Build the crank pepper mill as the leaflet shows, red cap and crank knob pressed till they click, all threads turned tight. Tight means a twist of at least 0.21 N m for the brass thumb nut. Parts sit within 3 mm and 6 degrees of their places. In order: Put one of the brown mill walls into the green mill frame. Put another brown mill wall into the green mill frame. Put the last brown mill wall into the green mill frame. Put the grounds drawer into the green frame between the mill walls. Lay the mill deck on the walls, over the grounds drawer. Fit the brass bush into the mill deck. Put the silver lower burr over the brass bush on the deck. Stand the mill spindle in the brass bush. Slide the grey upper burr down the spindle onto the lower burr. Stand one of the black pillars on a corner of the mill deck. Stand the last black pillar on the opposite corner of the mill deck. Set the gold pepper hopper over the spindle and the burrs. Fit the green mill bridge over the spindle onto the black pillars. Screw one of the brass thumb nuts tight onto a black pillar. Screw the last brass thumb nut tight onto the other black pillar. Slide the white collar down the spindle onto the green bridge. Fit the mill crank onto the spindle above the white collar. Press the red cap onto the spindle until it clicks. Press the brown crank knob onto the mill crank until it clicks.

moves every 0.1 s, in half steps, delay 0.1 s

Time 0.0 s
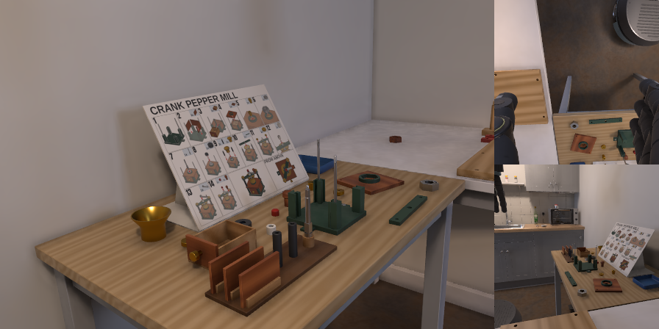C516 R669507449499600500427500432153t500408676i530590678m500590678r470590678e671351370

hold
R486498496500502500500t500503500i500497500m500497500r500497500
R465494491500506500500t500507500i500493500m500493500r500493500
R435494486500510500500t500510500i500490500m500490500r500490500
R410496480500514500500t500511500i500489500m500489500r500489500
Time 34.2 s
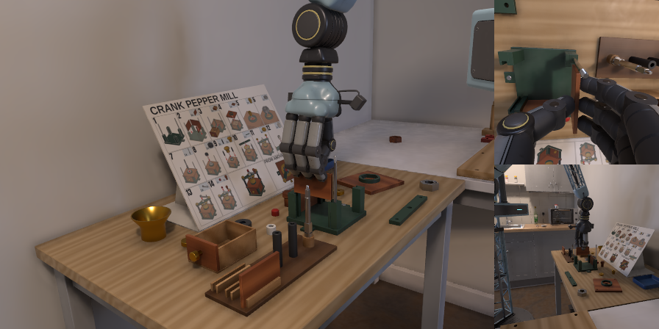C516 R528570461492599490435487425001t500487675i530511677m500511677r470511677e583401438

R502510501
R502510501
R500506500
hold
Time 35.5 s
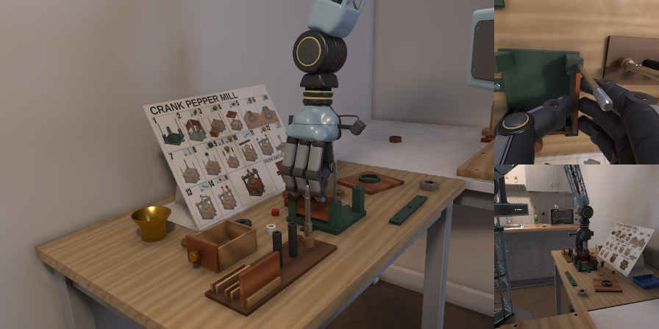C516 R528583461492599490435487425001t500487675i530511677m500511677r470511677e579410443

hold
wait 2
Rt500506498i500497499m500497499r500497499
Rt500501500i500499500m500499500r500499500
R500496500t500499500i500501500m500501500r500501500
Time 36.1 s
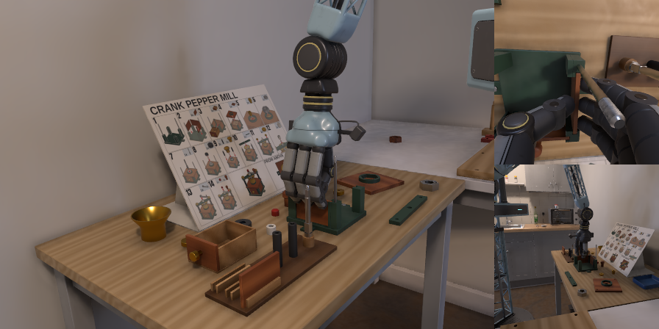C516 R528585461492599490435487425002t500486675i530511678m500511678r470511678e578412443

R500492500
R500476500t500499500i500501500m500501500r500501500
R501456498500502500500i500501500m500501500r500501500
R497432491501514498500t500495500i500505500m500505500r500505500e504444462
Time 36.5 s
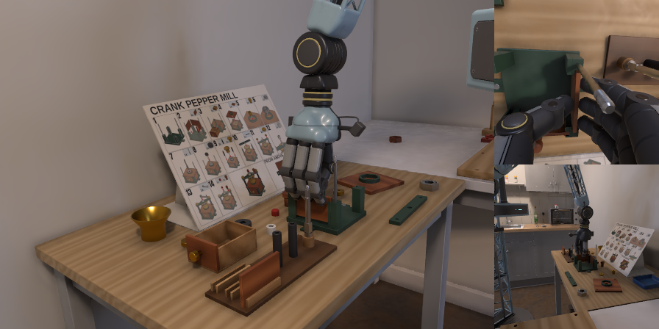C516 R528581461491599490435487425005t500484676i530512678m500512678r470512678e579410442

R491418477501528498500t500490499i500509500m500509500r500509500e493426442
R477414448502542497500t500489500i500510500m500510500r500510500
R467422423501554496500t500493500
R462446412501556496500
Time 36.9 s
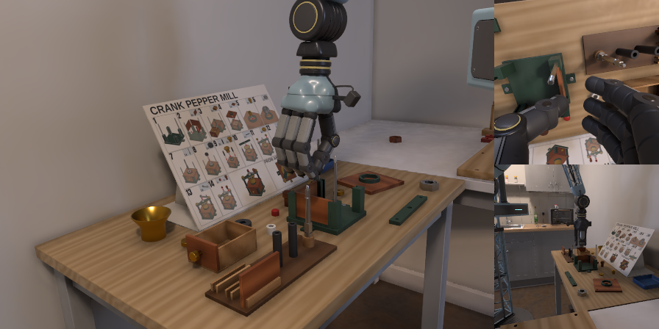C516 R525565454491599493419489443022t500476676i530521678m500521678r470521678e577395431

R461468414501554496500
R463482415502552494500e441470422
R462488417502552494500e449478432
R465494416501552496500e450486438
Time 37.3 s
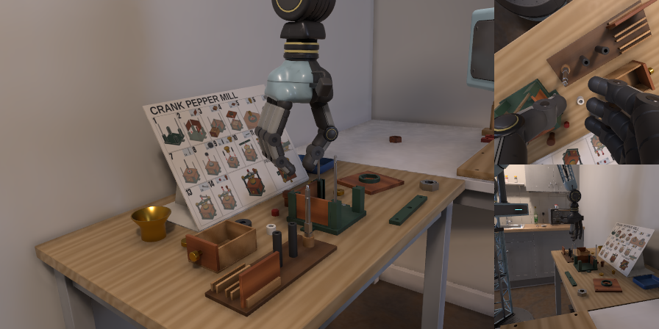C516 R516558434493600498402493483026t500474676i530523678m500523678r470523678e562384409

R463500418501552496500e449492439
R462506417501552496500e448498441
R463510415499552494500e448502444
R465518416498552496500e444508443
